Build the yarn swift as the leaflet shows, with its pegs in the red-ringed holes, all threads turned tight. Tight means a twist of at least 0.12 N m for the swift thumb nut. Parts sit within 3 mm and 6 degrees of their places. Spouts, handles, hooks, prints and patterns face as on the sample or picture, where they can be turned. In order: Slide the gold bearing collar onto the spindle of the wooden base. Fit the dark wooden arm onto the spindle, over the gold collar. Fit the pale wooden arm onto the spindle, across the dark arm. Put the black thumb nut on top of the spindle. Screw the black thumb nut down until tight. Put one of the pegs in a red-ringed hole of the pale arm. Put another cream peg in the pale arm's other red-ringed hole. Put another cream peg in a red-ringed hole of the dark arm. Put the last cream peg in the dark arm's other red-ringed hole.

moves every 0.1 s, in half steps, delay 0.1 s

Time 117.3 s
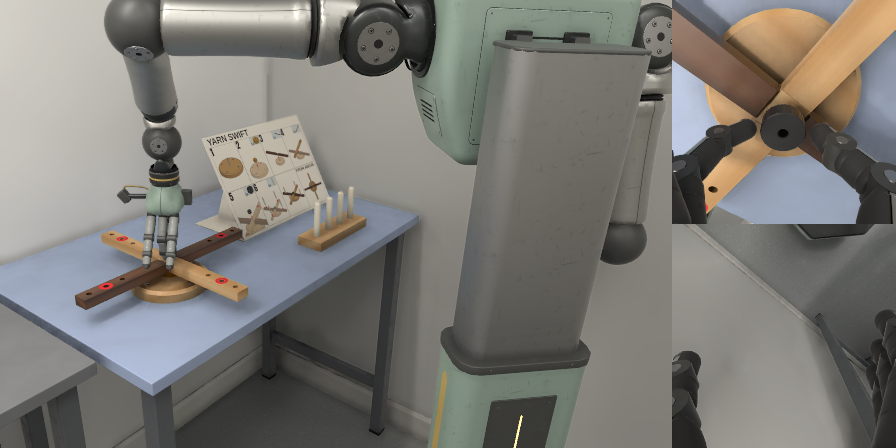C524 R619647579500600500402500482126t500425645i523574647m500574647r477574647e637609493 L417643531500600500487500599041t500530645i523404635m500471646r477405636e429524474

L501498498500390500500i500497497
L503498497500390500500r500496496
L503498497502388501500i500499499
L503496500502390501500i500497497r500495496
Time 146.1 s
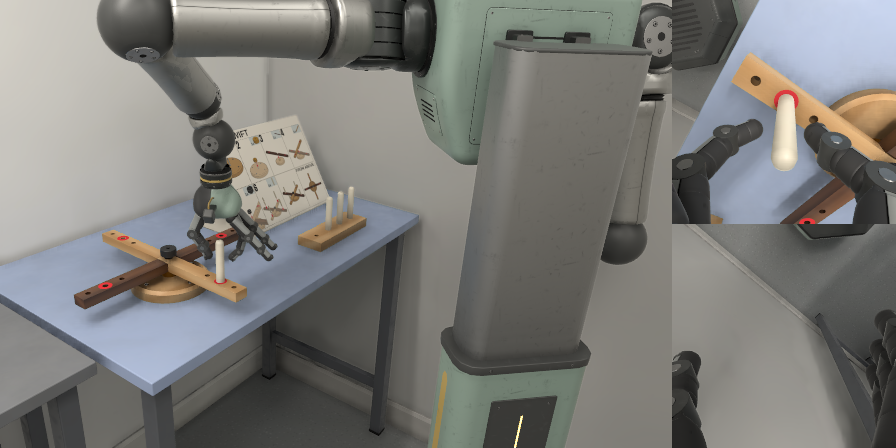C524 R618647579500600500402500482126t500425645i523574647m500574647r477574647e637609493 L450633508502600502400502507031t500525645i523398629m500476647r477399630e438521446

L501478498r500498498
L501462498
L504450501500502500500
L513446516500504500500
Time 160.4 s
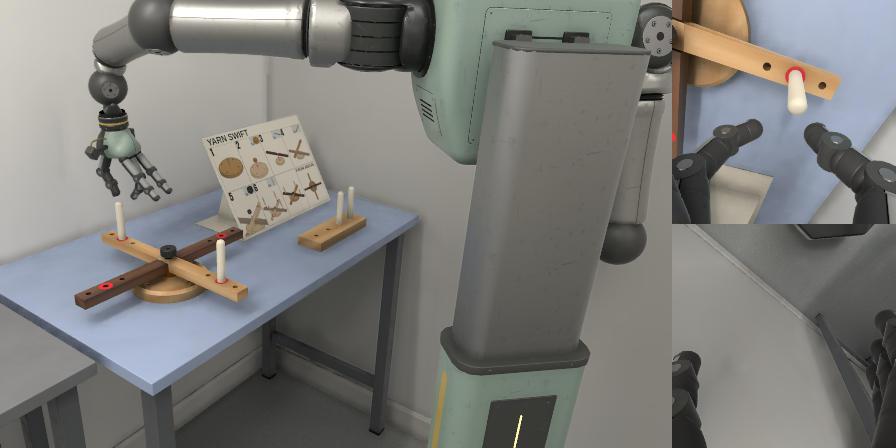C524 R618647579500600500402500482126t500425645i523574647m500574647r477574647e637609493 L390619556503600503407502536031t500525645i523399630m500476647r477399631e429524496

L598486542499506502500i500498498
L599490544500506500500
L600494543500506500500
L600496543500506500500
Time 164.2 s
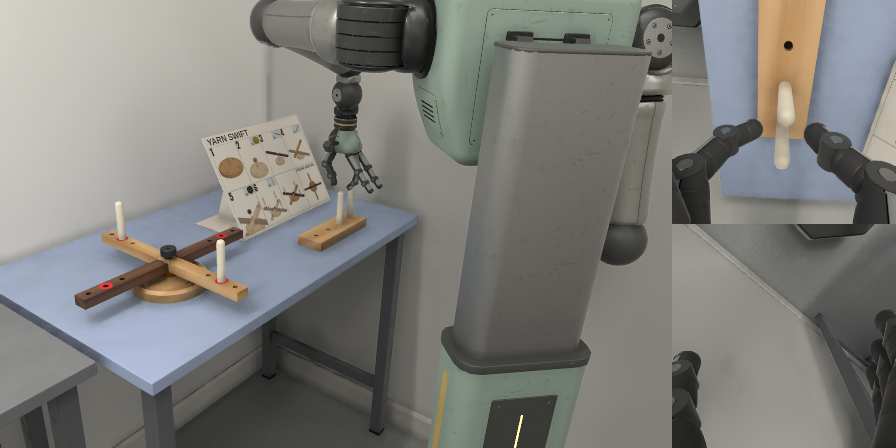C524 R619647579500600500402500482126t500425645i523574647m500574647r477574647e637610493 L510630612500600500417500556031t500525645i523399631m500476647r477399631e470527559

L500538503e516520509
L500542500e516522509
L500538500t500499500i500498498m500502500r500498498e515522507
L501528498t500496500m500505500e510516503
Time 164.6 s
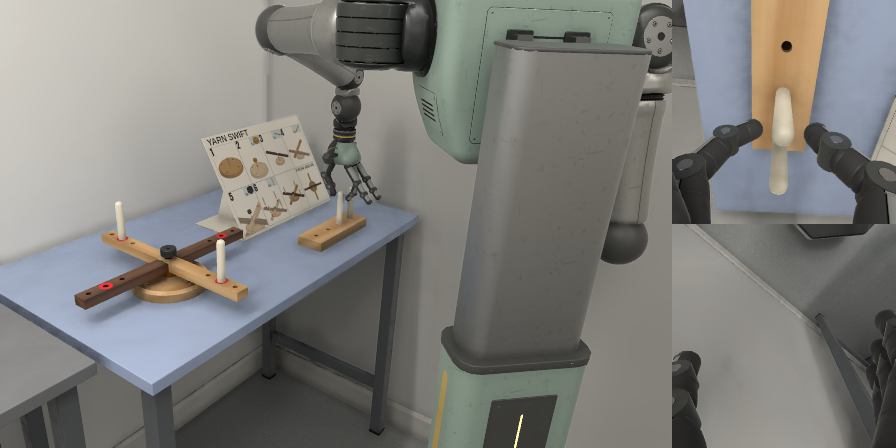C524 R619647579500600500402500482126t500425645i523574647m500574647r477574647e637609493 L510639613500600500417500556031t500525645i523399631m500476647r477399631e473530560

L500516497m500505500
L500510497t500496500i500498498m500505500
L500508497t500496500m500505500
Lt500496500m500505500
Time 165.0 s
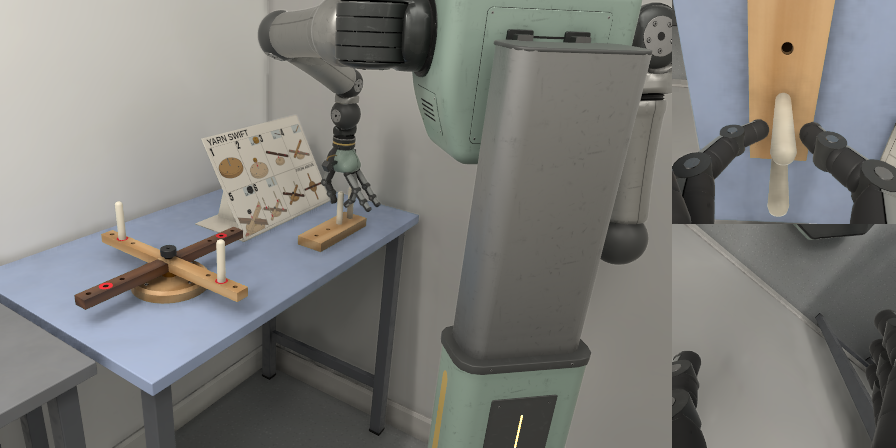C524 R619647579500600500402500482126t500425645i523574647m500574647r477574647e637609493 L510643613500600500417500556021t500520645i523400631m500482647r477400631e474533561

Lt500496500m500505500
Lt500496500m500506500
Lt500496501m500506500
Lt500495498i500498498m500509496r500498498
Lt500485493i500501500m500525487r500501501
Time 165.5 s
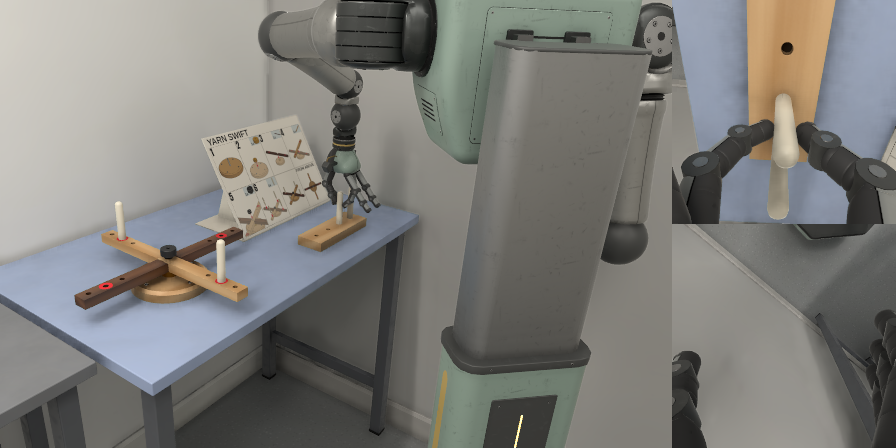C524 R619647579500600500402500482126t500425645i523574647m500574647r477574647e637609493 L510643613500600500417500556014t500517645i523400632m500486648r477400631e474533560

L500498497t500475486i500503503m500537475r500504503
L501490498t500473485i500505504m500539473r500506505
L501480498t500473485i500505504m500540473r500507505
L500474497i500506504r500506505
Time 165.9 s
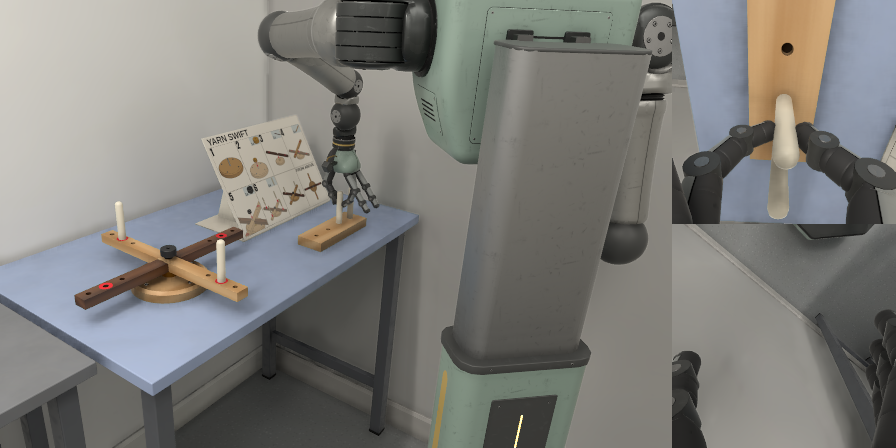C524 R619647579500600500402500482126t500425645i523574647m500574647r477574647e637609493 L510642613500600500417500556010t500515644i523405636m500488646r477404635e473532560

L500470494t500474486r500506504
L495458493i500504502r500506504
L485450487i500505503
L461446472i500506504r500504503
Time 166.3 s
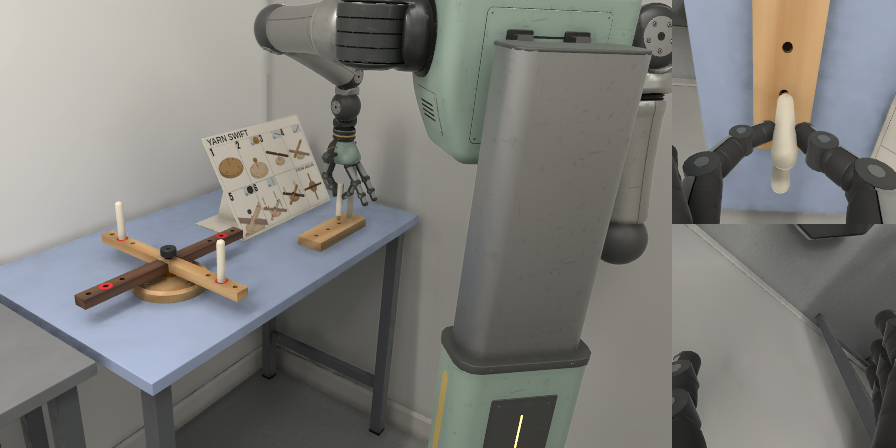C524 R619647579500600500402500482126t500425645i523574647m500574647r477574647e637609493 L510636612500600500417500556010t500515644i523411639m500488646r477411640e471529559

L439446454i500507504
L424456444
L415468439502500501500i500502501r500498499
L412478436i500502500e429478429
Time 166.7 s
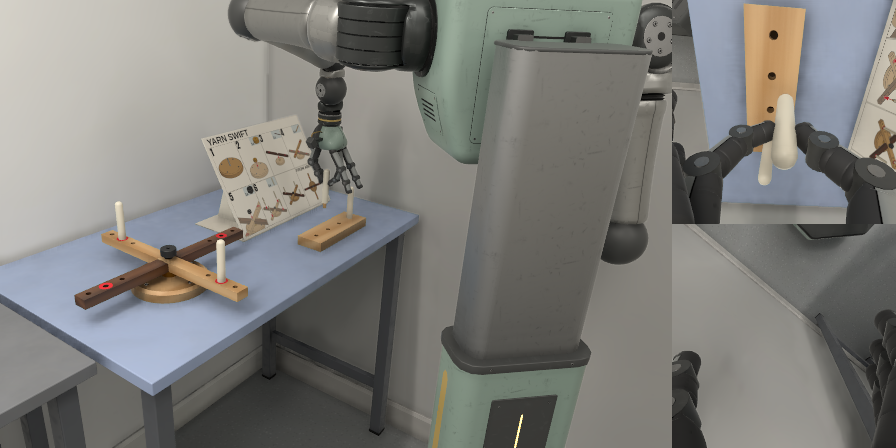C524 R619647579500600500402500482126t500425645i523574647m500574647r477574647e637609493 L495624602500600501417499556010t500515644i523418644m500488646r477414642e454522546

L412482436
L417486437
L414490435i500503501
L412492436502500501500
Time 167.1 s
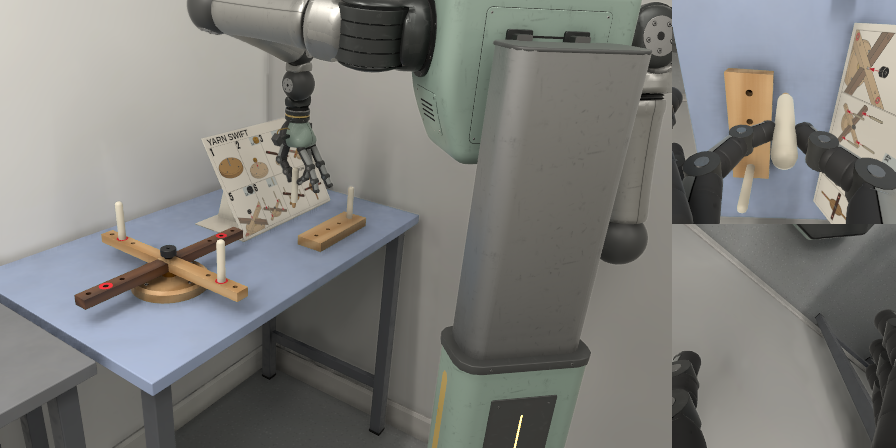C524 R619647579500600500402500482126t500425645i523574647m500574647r477574647e637609493 L478621590499600501417499556010t500515644i523420644m500488646r477413641e443519533

L411494435
L414498435
L412500436
L415502439502498501500
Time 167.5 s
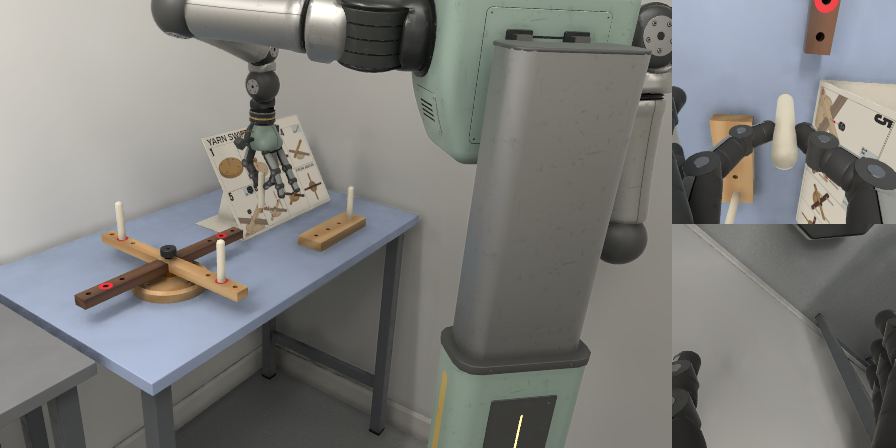C524 R618647579500600500402500482126t500425645i523574647m500574647r477574647e637609493 L457620575499600502417498556010t500515644i523422645m500488646r477413641e432521508

L421508441
L439516454
L458520467
L479520482
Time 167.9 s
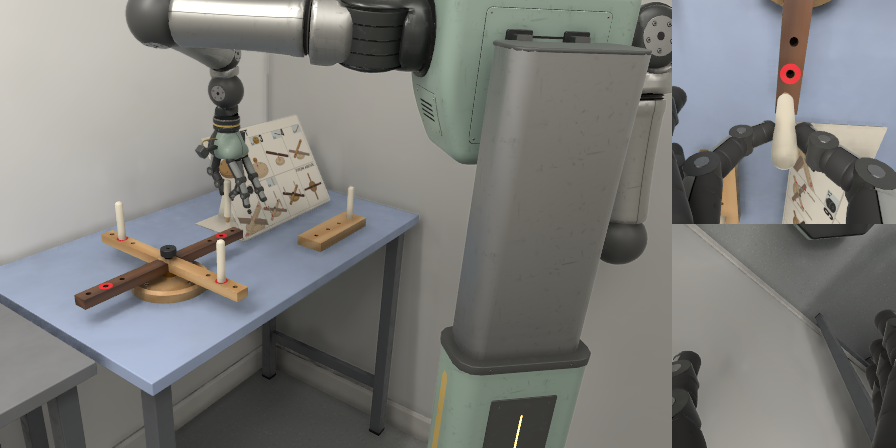C524 R618647579500600501402500482126t500425645i523574647m500574647r477574647e637609493 L442623564499600503417497555010t500515644i523422645m500488646r477413641e429523496

L495518496
L503510500
hold
hold
